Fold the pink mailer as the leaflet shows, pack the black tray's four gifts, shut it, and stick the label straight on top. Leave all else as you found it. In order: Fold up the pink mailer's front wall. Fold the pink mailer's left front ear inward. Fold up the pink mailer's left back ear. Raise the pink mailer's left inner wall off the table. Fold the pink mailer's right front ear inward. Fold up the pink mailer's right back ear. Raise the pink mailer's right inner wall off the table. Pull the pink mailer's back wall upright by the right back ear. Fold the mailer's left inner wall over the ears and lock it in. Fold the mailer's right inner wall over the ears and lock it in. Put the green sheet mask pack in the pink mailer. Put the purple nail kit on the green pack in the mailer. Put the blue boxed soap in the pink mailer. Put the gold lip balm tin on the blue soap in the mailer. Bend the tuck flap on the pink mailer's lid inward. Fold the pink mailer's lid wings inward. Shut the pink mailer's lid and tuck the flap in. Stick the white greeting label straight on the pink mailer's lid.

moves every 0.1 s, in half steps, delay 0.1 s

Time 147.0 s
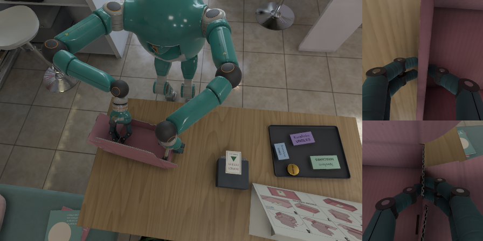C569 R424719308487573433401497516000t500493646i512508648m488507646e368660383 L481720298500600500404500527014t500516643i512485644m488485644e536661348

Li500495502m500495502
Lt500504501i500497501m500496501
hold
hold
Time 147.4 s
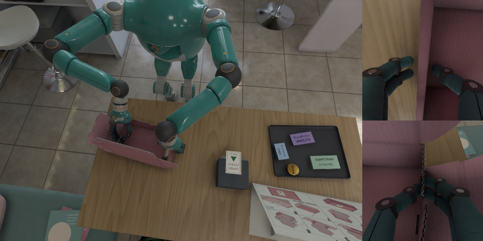C569 R424719308487573433401497516000t500493646i512508648m488507646e368660383 L481720298500600500404500527030t500524645i512477646m488477646e536661348

L498502499499500497500i500499500
L493504502497500490500
L488506504496500483500
L486506503495500481500
L488506502496500483500
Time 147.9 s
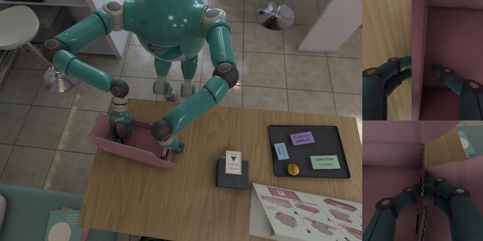C569 R424719308487573433401497516000t500493646i512508648m488507646e368660383 L480721298507600498404507527031t500525645i512476646m488476646e533660348

L493506502496500488500
L496504500497500492500
hold
hold
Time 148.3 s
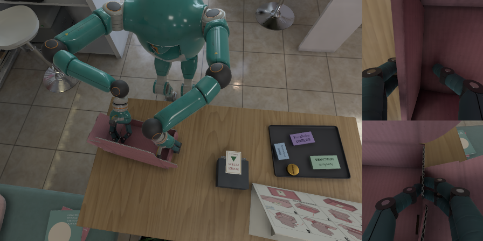C569 R424719308487573433401497516000t500493646i512508648m488507646e368660383 L479722299516599495405517526031t500525645i512476646m488476646e527660348

hold
L500498500t500496500i500504500m500504500
L500496500
L501496498t500496500i500505500m500505500
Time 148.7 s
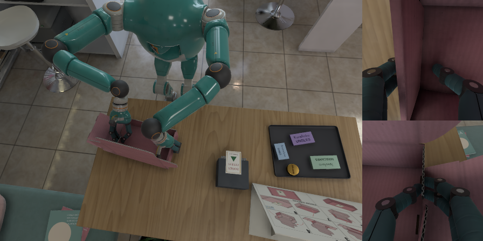C569 R424719308487573433401497516000t500493646i512508648m488507646e368660383 L479721299517598495405517526029t500523645i512477647m488477647e527660348

L503498499t500496500i500499500m500499500
Rt500512494m500494497 L503498497501500503500t500496500
L505498498503500508500t500496500
L508498497504500512500t500496500
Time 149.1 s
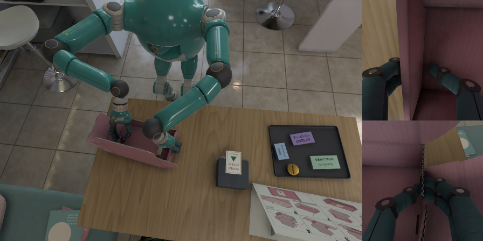C569 R424719308487573433401497516000t500493646i512508648m488507646e368660383 L479721298515599496405516526024t500518645i512477647m488477647e528659348

L510498497504500517500t500496500e533494503
L510498497506500517500t500496500e535500503
L510498497504500517500t500496500e530504499
L506500496503500510500t500496500
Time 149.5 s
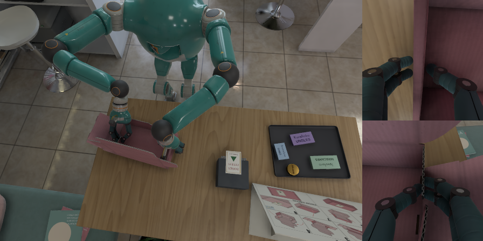C569 R424719308487573433401497516000t500493646i512508648m488508646e368660383 L481720298503600499404503527020t500514645i512477647m488477647e534659348

Lt500496500
Lt500495498i500505499m500505499
Lt500487493i500512496m500512496
Lt500479488i500518494m500518494
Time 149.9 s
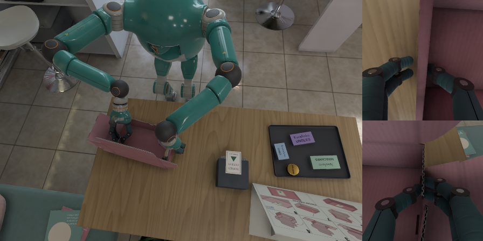C569 R424719308487573433401497516000t500493646i512508648m488507646e368660383 L481720298500600500404500527015t500511645i512479646m488479646e536660348

Lt500478487i500517494m500517494
Lt500479488i500514495m500514495
hold
Lt500484492i500509497m500509497
Lt500488494i500506498m500506498
L503500499500498496500t500491496i500504499m500504499
L502502501496498488500t500492497i500503500m500503500
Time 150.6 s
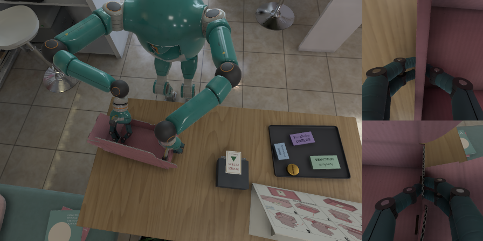C569 R425719308487573433401497516000t500493646i512508648m488507646e368660383 L481720298500600500404500527004t500507643i512486644m488486644e536660348

L500504500496500483500t500494498i500502500m500502500
L500506500495500481500i500501500m500502500
L501508498497500486500t500495498m500502499
L503508499498500493500t500496498m500501499
